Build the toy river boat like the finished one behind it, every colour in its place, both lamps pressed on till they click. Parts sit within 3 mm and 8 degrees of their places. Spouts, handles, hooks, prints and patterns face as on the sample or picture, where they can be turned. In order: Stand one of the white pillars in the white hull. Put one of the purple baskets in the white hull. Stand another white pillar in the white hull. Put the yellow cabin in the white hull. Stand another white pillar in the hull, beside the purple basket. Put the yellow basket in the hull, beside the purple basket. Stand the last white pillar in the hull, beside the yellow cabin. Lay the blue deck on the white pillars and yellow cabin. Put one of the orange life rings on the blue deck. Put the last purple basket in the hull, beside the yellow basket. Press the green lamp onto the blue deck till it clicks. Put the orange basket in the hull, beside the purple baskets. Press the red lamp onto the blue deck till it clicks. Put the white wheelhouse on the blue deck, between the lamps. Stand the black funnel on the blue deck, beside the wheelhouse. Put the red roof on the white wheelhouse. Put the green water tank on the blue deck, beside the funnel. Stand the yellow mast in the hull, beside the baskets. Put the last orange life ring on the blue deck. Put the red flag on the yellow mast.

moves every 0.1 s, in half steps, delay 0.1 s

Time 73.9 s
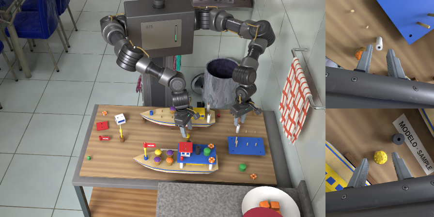C544 R527814534518598490452500412049e462721562 L592811546500600500415500447030e614716598

hold
hold
hold
R498514500500498500500
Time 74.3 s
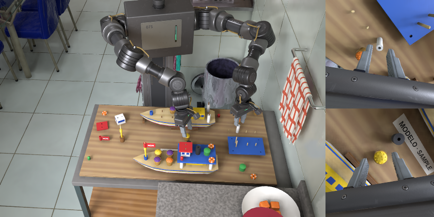C544 R527814534518598490452500412049e462721562 L592811546500600500415500447030e614716598

R500528500
R500536500
R500534500
R500530500
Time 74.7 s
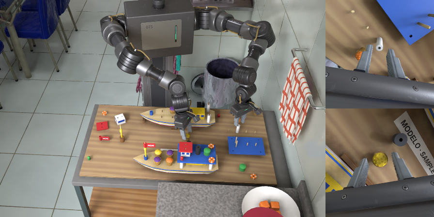C544 R527820534518598490453500412049e462725562 L592811546500600500415500447030e614716598

R500522502
R500510500
R498504500
hold
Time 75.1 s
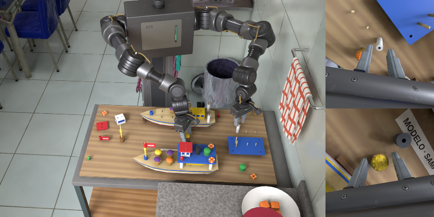C544 R527823534518598490453500412049e463728561 L592811546500600500415500447030e614716598

R500500500500500500460
R500500500500500500460
R500500500500498500460e504496502
R500500500500500500460e498492500
R500498500500500498467
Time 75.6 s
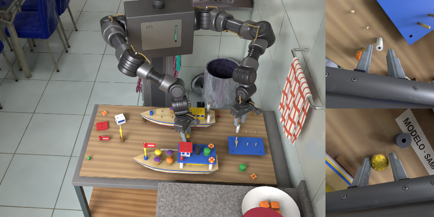C544 R527824534518598490453500412033e463727562 L592811546500600500415500447030e614716598

hold
hold
hold
R500500502
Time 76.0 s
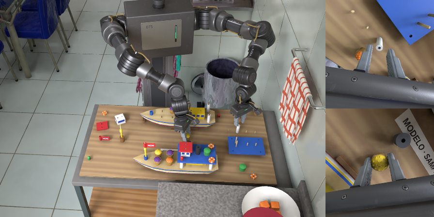C544 R527823534519598490453500412032e463727561 L592811546500600500415500447030e614716598

hold
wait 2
R498478500500494502500
R498454502500488502500
R495424510500480500500
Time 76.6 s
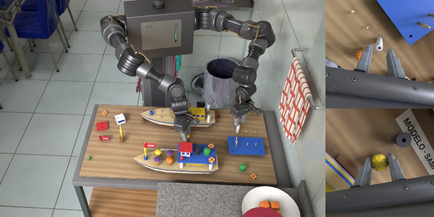C544 R527823534519598490454500411032e462726561 L592811546500600500415500447030e614716598

R486412521502474500500
R472404534502468500500e456418503
R459412547502468500500e446416506
R446428562500466500500
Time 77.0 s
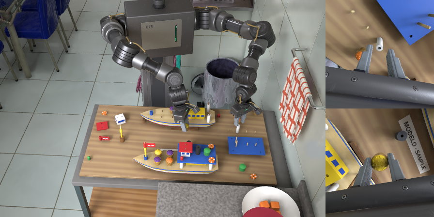C544 R525806538520598494470500405032e457713562 L592811546500600500415500447030e614716598

R437448575500466502500
R432474583502466502500
R428494588502466502500
R428516588502466500500e438490497
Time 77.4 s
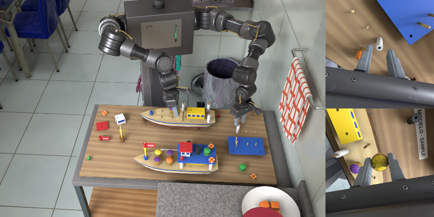C544 R511795554520598499495500400032e439700562 L592811546500600500415500447030e614716598

R432532581500468500500e452500496
R443544568502472502500
R458548551502476502500
R474546532502480502500
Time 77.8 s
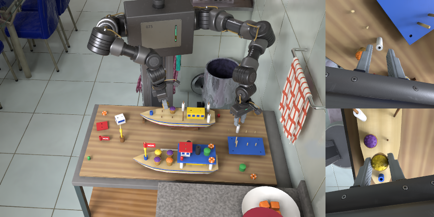C544 R500800567520598503514500401032e432700562 L592811546500600500415500447030e614716598

R487538517500486500500
R494522506
hold
R500500500500500500500
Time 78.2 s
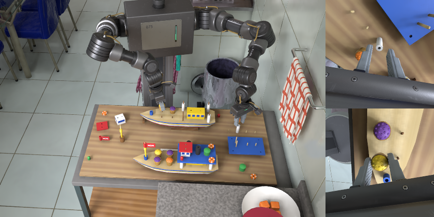C544 R496807572519598505525500403032e431706560 L592811546500600500415500447030e614716598

hold
hold
R500504500500498500500 L500514500
R500508500500496498500 L500528500500498500500
R500510500 L500538502
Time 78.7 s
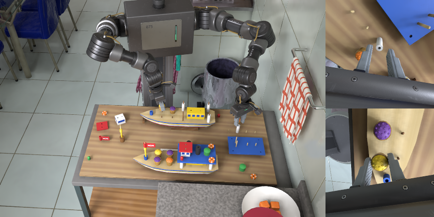C544 R496808572519598506526500403032e431706559 L592812546500600500415500447030e614717597

R500510500 L500536500
R500508500 L500530500
R500508500 L500520500500500500470
R498510500 L500512500
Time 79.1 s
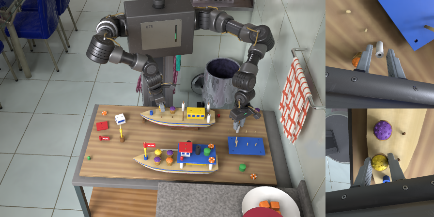C544 R496810572520598506526500404032e431708559 L592819546500600500416500446030e613721596

R498512500
R500512500
R500508500
hold
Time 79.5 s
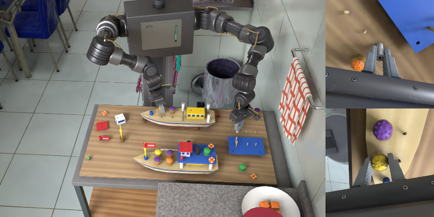C544 R496812572520598506526500404032e432710558 L592820546500600500416500446013e613722596

hold
hold
R500500500500500500510
hold
hold
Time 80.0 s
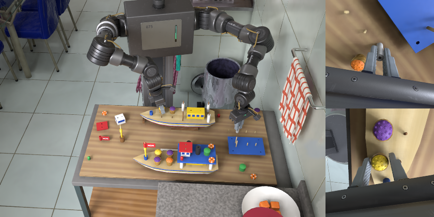C544 R496812572520598506526500404042e432710558 L592820546500600500416500446013e613722596

hold
R500488502 L498486500500502500500
R498466502e497468510 L498464502500506500500
R476456502500502498500 L488436503500514500500
R438464507500504496500 L472414506500524500500
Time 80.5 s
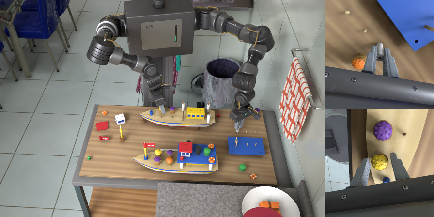C544 R496808572520598506526500404042e429705560 L592816546500600500414500448013e614718597

R404484509502504494500 L448406508500532500500
R384498511501504492500 L425408510500536500500
R382508511501504492500e363514524 L407422511502536500500e455438491
R383512513501504492500e362518536 L401436513502538500500
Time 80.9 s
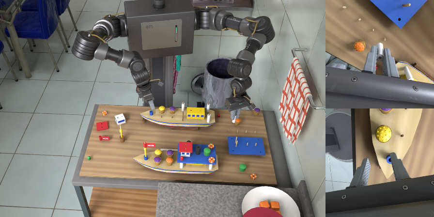C544 R477805574525597505523499403042e404706563 L581798547500600499405500468013e608705597

R387514512501504492500e355538547 L395448514500538500500
R386518510502504494500e348558557 L391456516500538500500
R386520510502504494500 L385464517500536500500
R384524511504504494500e356566589 L381470515502538500500
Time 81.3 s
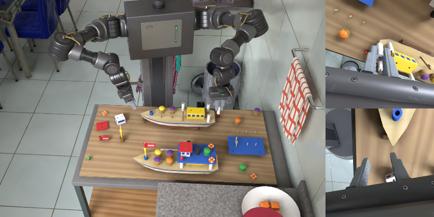C544 R455808576530595505521499402042e375715574 L560788551501600500400501494013e596697594

R384524511503506492500 L381480517502538502500
R386528510501506492500 L381490517500536502500
R396528510502504494500e404556609 L391502516500534500500
R411530511502504496500e433546593 L405514513500532500500
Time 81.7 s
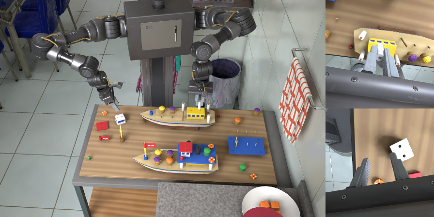C544 R432814578536593506517499402042e351728596 L535784554500600500402500520013e580695589

R432530507502502496500e455532570 L428522509500526502500
R456528503 L458530505500518502500
R478520502500502500500 L482526501500510500500
R494508500 L496514500500504500500
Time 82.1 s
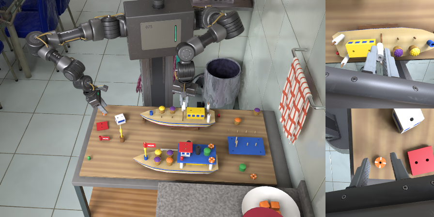C544 R419819580539592506516500401042e344733607 L522789556501600500407500536013e571697586

hold
R500500500500500500500
hold
hold
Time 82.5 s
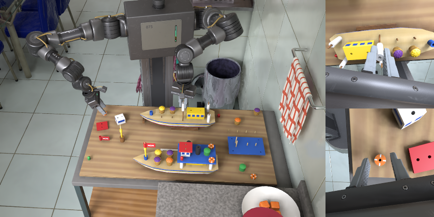C544 R418820580539592506515500401042e344733607 L522790556501600500407500536013e571698585

L500504500
L500510500
L500512500
L502508500
L502506500
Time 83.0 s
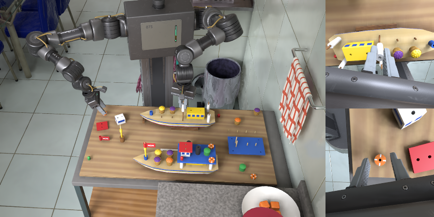C544 R418820580539592506515500401042e344733607 L522792555501600500407500536013e571699585

L500508500
L500514500
L500522500
L500532500
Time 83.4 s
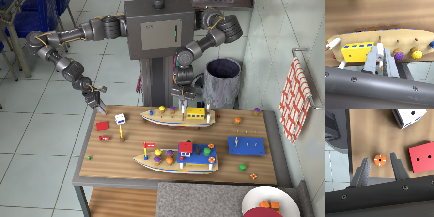C544 R419820580539592506515500401042e344733607 L522794555501600500407500536013e571701584

L500540500
L500544500
L500546500
L500542500e497522492
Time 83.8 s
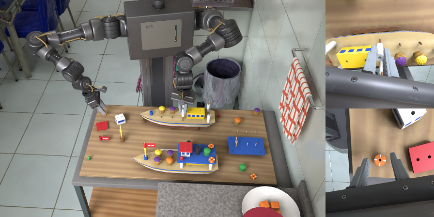C544 R419820580539592506515500401042e344733607 L522801555501600501407500536013e571705582

L500536500
L500526500
L500516502
L500506500
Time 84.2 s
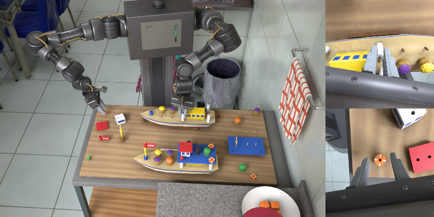C544 R419820580539592506515500401042e344733607 L522808555501600500407500536013e570709581

hold
hold
hold
L500500500500500500510
hold
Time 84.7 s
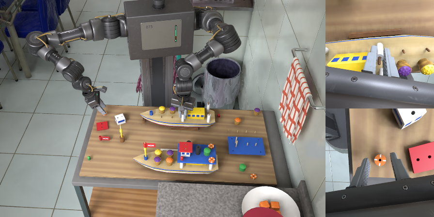C544 R419820580539592506515500401042e344733607 L522809555501600500407500536013e570710581

hold
hold
L500488500
L500466500
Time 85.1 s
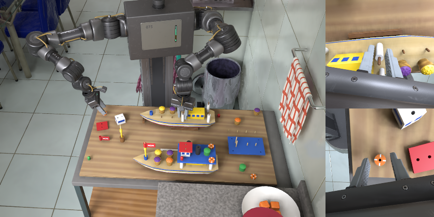C544 R419820580539592506515500401042e344733607 L522809555501600500407500536023e570710581

L502444500500496500500
L506432500500488500500
L518436493500478500500
L535450483500468500500
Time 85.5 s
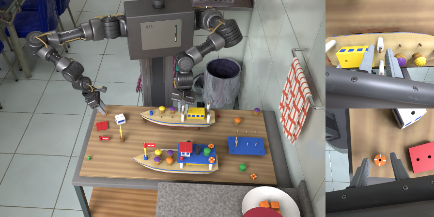C544 R418820580539592506515500401042e344733607 L523796555501600500404500529023e572702584

L550468476500462500500
L560484471500460500500
L562496471500460500540
L564502471500460500540
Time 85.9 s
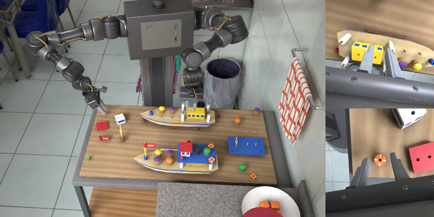C544 R419820580539592506515500401042e344733607 L534792549500600500400500502023e580701586

L562506471500460500540
L562510471500460500540
L560512471500460500540
L560514471500462500540e524512504
